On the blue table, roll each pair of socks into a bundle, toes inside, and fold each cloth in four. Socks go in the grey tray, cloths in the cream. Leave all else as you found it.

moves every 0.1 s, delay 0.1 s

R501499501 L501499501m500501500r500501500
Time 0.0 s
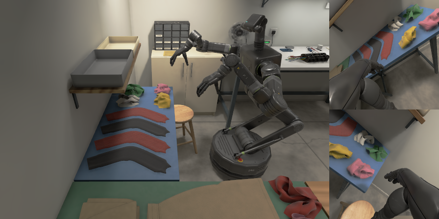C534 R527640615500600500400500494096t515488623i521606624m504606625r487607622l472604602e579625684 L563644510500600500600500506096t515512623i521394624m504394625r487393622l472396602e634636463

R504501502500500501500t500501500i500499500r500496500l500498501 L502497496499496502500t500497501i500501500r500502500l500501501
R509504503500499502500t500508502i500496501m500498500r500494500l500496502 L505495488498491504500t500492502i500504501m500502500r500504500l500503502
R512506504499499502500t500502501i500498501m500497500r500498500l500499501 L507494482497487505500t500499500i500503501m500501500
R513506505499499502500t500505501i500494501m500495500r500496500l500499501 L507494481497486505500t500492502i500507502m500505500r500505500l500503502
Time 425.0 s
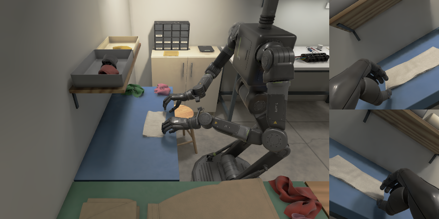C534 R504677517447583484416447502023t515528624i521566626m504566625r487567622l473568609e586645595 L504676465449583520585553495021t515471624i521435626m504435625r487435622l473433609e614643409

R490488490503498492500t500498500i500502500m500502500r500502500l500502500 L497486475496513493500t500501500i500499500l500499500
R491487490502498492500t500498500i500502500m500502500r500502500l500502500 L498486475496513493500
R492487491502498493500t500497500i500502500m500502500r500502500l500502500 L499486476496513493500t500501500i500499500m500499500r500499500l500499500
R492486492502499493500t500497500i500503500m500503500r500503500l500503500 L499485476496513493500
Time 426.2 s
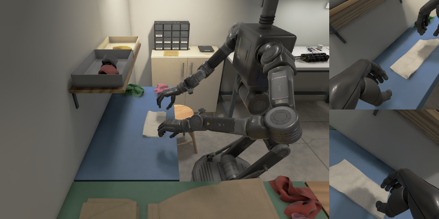C534 R498667509467593488406466495033t515523624i521571626m504571625r487571622l472574609e571640588 L503666444473594523585534460025t515473624i521434626m504433625r487433622l473431609e594601379

R494501485502500496500t500499500m500501500r500501500l500501500e487496483 L494494486496508498500e483469497
R495501488501500497500 L495496488496507497500e486475499
R497500491501500498500 L496496490497506498500e488479500
R498500492501500498500 L496496491497505499500e492489501
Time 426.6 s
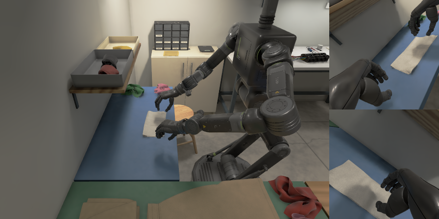C534 R496668504471595491405470494034t515522624i521572626m504572625r487572622l472574609e567639582 L501665439479595521581529449025t515473624i521434626m504433625r487433622l473431609e587590377

R497500491501500498500 L497496491496506499500e499498500
R496500488501500497500t500499500i500501500r500501500l500501500 L496495490496508498500e499503501
R494501483502500496500 L493494485495511497500
R493501480502500495500m500501500 L492492482494513496500
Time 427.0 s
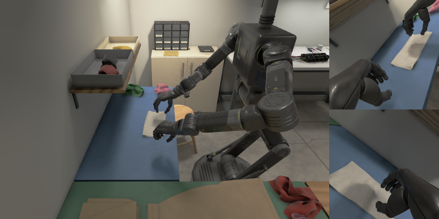C534 R495669499475596492404474493035t515522624i521572626m504572625r487573622l472575609e564638577 L499663434483597518577524441025t515473624i521434626m504433625r487433622l473431609e585587378

R492501479503500494500 L492493480494513496500
R492501479503500495500t501499500i500501500r500501500l500501500 L491493481494512497500
R492501479502500495500 L492493481494513497500
R493502479502500495500t500498500i500501500m500501500l500501500e487487474 L492492481493513497500
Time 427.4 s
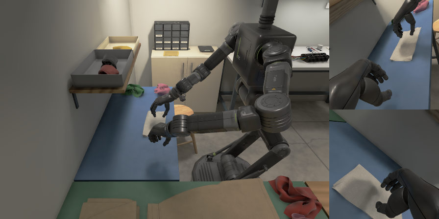C534 R491670490482598496402482492037t515521624i521573626m504573625r487573622l472575609e560635565 L495661425491599512565515426025t515473624i521434626m504433625r487433622l473431609e582589379

R493501479502500495500e483481476 L492492480493512497500
R493504478502500495500t500499500e482478475 L494494486495509497500
R491507474501500494500e484475470
R491510471500500494500e486472465
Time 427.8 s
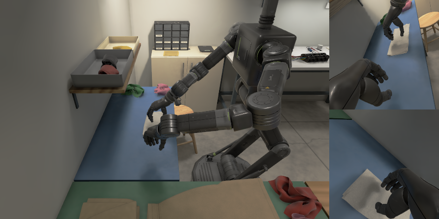C534 R488672480491600500401491492039t515520624i521574626m504574625r487574622l472576609e553628554 L492658417497600505551505414025t515473624i521434626m504433625r487433622l473431609e576589382

R491510470500500494500e490470460
R493510480e496478467
R497510492500500499500e499489482
R500510501e500496493 L501498501
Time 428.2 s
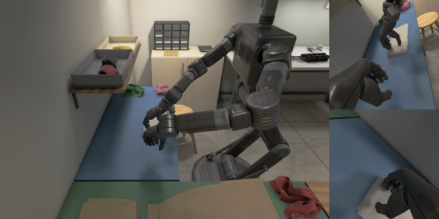C534 R484676469499600500400499492039t515520624i521574626m504574625r487574622l472576609e549617539 L492658416498600504551505414025t515473624i521434626m504433625r487433622l473431609e576589383

R501510502e501499496
R501507502e500498496
R501505501e500498496
R501503501e500497496
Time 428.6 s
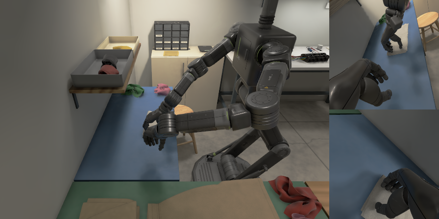C534 R484682468499600501400499492039t515520624i521574626m504574625r487574622l472576609e549616537 L492658416498600504551505414025t515473624i521434626m504433625r487433622l473431609e576589383

R501503501e500497496 L501499501
R501502501e500497497
Ri500501500
hold
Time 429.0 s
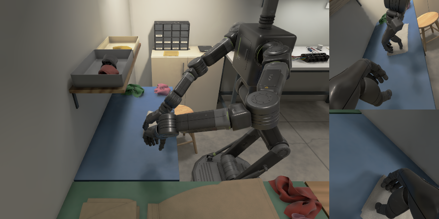C534 R484682468499600500400499492039t515519624i521573625m504574625r487574622l472576609e548615537 L492658416497600504551505414025t515473624i521434626m504433625r487433622l473431609e576589383

Ri500499500m500499500r500499500
Rt500503500r500496500l500496500
Rt501508499i500496499m500498499r500494500l500494500
Rt501514498i500493499m500497499
Rt501514498i500493499m500496499r500497500l500497500
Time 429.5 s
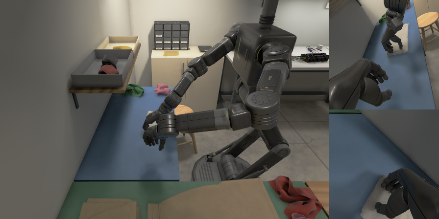C534 R484682468499600500400499492037t515521624i521572625m504573625r487571622l472573609e548614537 L492658416498600504551505414025t515473624i521434626m504433625r487433622l473431609e575589383

Rt501511498i500494499m500496500r500498500l500497500
Rt501507499i500495500m500496500r500497500l500496500
Rt500504499i500495500m500496500r500496500l500496500
Rt500503500i500496500m500496500r500496500l500496500
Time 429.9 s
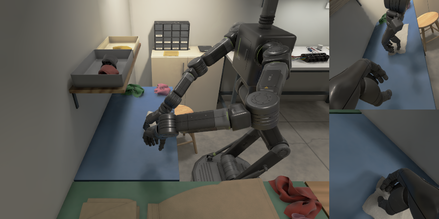C534 R484683468499600500400499492018t516534622i521566624m504569624r487567622l472569609e548615537 L492658416498600504551505414025t515473624i521434626m504433625r487433622l473431609e576589383

Rt500504499i500495499m500496499r500496500l500496500
Rm500497500r500496500
Rt500503499i500496499m500497499l500497500
Rt500503500m500498500r500497500
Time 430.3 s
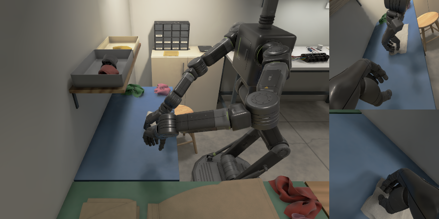C534 R484683468499600500400499492008t516539621i521560624m504563624r487562622l472564609e548615537 L492658416498600504551505414025t515473624i521434626m504433625r487433622l473431609e576589383

Rt500503500i500497500m500498500l500498500
hold
Rt500503499i500497500m500498500r500498500l501498500
Rt500504499i500497500m500497500r500498500l501498500
Ri500497499r500498500l500498500
Ri500497499r500498500l500498500
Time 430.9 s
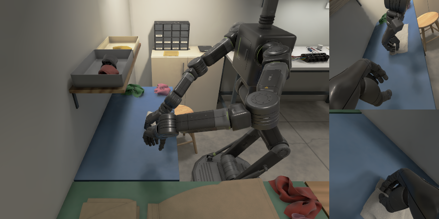C534 R484683468499600500400499492001t516542621i521557624m504559624r487558622l473560609e548615537 L492658416498600504551505414025t515473624i521434626m504433625r487433622l473431609e576589383

Rt500504499i500496499m500498500r500498500l500498500
hold
hold
Rt500505498i499495499m501497499r500499500l500499500
hold
Rr500499500l500499500
Rt501506498l500499500
Rr500499500
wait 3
Ri500495498 L502498501
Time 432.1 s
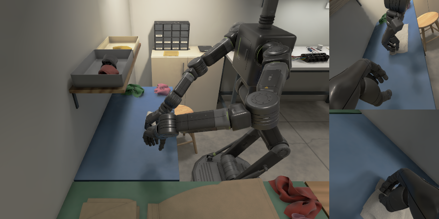C534 R484683468499600500400499492001t516541622i520556624m505558624r487554622l472556609e548615537 L492658416498600504551505414025t515473624i521434626m504433625r487433622l473431609e576589383

L502498502
hold
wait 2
R502499502
R502498502
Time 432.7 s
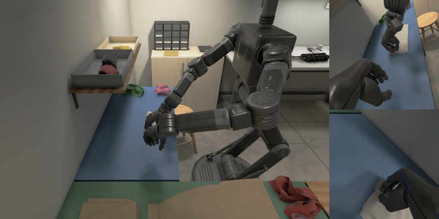C534 R484683468499600500400499492001t516541622i521556624m505558624r487554622l472556609e548615537 L492658416498600504551505414025t515473624i521434626m504433625r487433622l473431609e576589383

R501497502
R501495501
R501491502
R502488503
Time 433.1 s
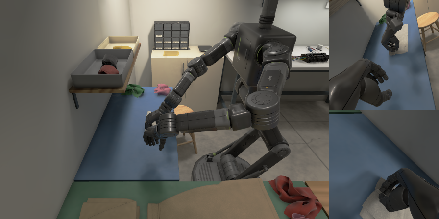C534 R484682468499600501400499492000t516542622i521556624m505558624r487554622l472556609e548615537 L492658416498600504551505414025t515473624i521434626m504433625r487433622l473431609e576589383

R503487504
R503487503
R502491503
hold
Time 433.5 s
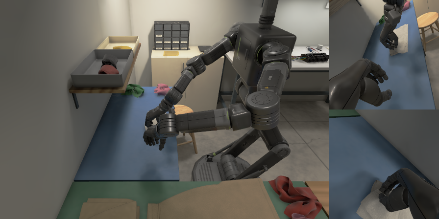C534 R484677469499600501400499492000t516542622i521556624m505557624r487554622l472556609e546614541 L492658417498600504551505414025t515473624i521434626m504433625r487433622l473431609e576589382

hold
hold
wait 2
R502499501
hold
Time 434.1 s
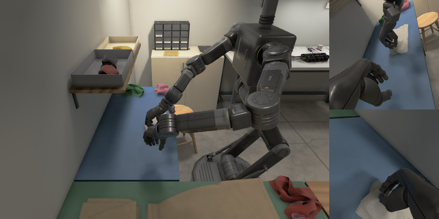C534 R485676469499600501400499492000t516542622i521556624m505557624r487554622l472556609e546614541 L492658416498600504551505414025t515473624i521434626m504433625r487433622l473431609e576589382

hold
R501498501
hold
R501499500
R500504500
R500508499
R499510499
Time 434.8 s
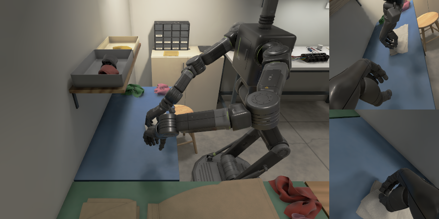C534 R485677469499600501400499492000t516542622i521556624m505557624r487554622l472556609e546614541 L492658416498600504551505414025t515473624i521434626m504433625r487433622l473431609e576589382

R499509499
R500508500
R501505500
R501502501 L501498501
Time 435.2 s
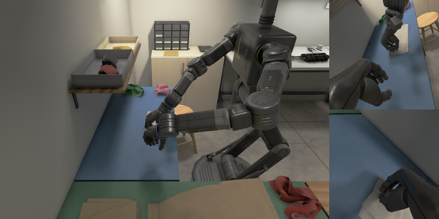C534 R484682468499600501400499492000t516542622i521556624m505557624r487554622l472556609e548615537 L492658416498600504551505414025t515473624i521434626m504433625r487433622l473431609e576589382

R501500501
Rt500503500i500497500m500499500r500501500l500501500
Rt499496502i500502501m499502501r500506500l500506500
Rt499491502i500505501m499504501r500508500l500508500
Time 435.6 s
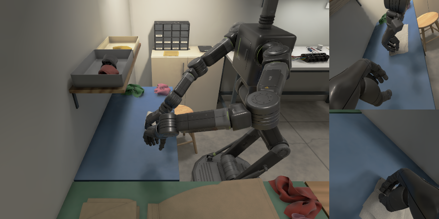C534 R484683468499600501400499492000t516541622i521556624m505558624r487554622l472556609e549615537 L492658416498600504551505414025t515473624i521434626m504433625r487433622l473431609e576589382

Rt499490502i500506501m500504501r500507500
Ri501507501m500503500l500504500
Rt500494501i501506501
Rt500495501
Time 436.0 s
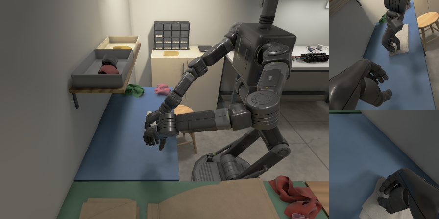C534 R484682468499600501400499492012t515533624i521561625m504562625r487562622l472564609e549615537 L492658416498600504551505414025t515473624i521434626m504433625r487433622l473431609e576589383

Rt500493501i500506500m500502500r500502500l500502500
Rt500493500i500506500m500503500r500503500l500502500
Rt500493500i500506500l500502500
Rm500501500
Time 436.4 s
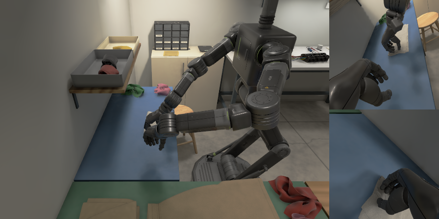C534 R484682468499600501400499492021t515529624i521566625m504564625r487564622l472566609e549615537 L492658416498600504551505414025t515473624i521434626m504433625r487433622l473431609e576589383

Rt500493500i500505500m500503500r500503500l500503500
Rt500494501i500504501
Rt500492501i500506501m500505500r500505500l500505500
Rm500503500
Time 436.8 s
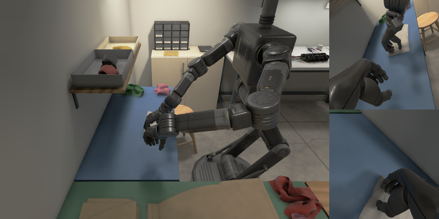C534 R484682468499600501400499492028t515524624i521569625m504566625r487567622l472569609e549615537 L492658416498600504551505414025t515473624i521434626m504433625r487433622l473431609e576589383

Rt500492500i500507500m500504500r500505500l500505500
Rt500492500m500503500
Rt501493500i500506500m500503500r500503500l500503500
Rt501493500i500507500m500504500r500503500l500503500
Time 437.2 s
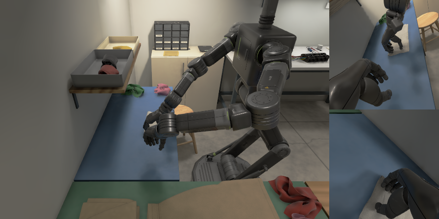C534 R484682468499600500400499492039t515518624i521574625m504571625r487573622l472574609e549615537 L492658416498600504551505414025t515473624i521434626m504433625r487433622l473431609e576589383

Rt501493500i500508500m500505500r500504500l500505500
Rt500493500i500508500r500504500
hold
hold
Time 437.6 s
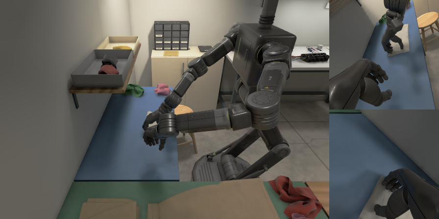C534 R484682468499600501400499492050t515514624i521581625m504576625r487577622l472579609e549615537 L492658416498600504551505414025t515473624i521434626m504433625r487433622l473431609e576589383

Rt500504500i500499500m500499500r500496500l500496500
Rt500511500i500495500m500498500
Rt501516499i500492500m500496500
Rt501515498i500492499m500497499
Rt500509499i500494500m500496500r500497500l500497500
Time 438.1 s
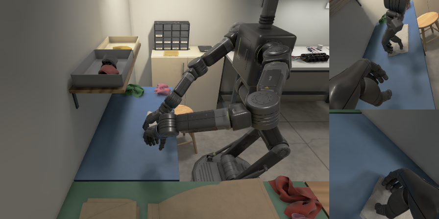C534 R484682468499600501400499492041t515521624i521578625m504575625r487574622l472576609e549615537 L492658416498600504551505414025t515473624i521434626m504433625r487433622l473431609e576589383

Rt500502500m500496500r500495500l500495500
Rt499498500
Rt500498501m500497500r500495500l501496500
R501499501500500499500t500497501l501497500
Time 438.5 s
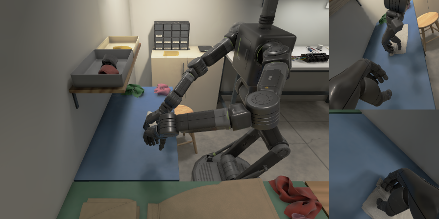C534 R484682468499600501400499492028t516528623i521573625m504570625r487569622l472571609e549615537 L492658416498600504551505414025t515473624i521434626m504433625r487433622l473431609e576589383

R501499502500500497500
R501498501500500494500r500499500l500498500
R502497501500500493500r500499500
R502497501501500493500t500499500
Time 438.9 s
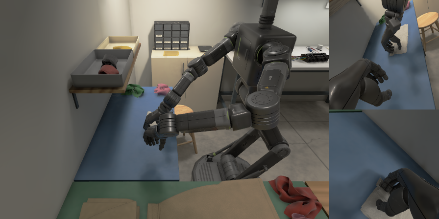C534 R484682468503600501400503492030t516526624i521573625m504568625r487566622l473568610e548614536 L492658416498600504551505414025t515473624i521434626m504433625r487433622l473431609e576589382

R500498501t500498500m500501500r500502500l500502500
R499499501500500498500t500497500m500503500r500505500l500505500e499492492
R498499501t500497500m500504500r500507500l500507500
R498499502500500499500t499500500i500499500m500501500r500503500l500503500
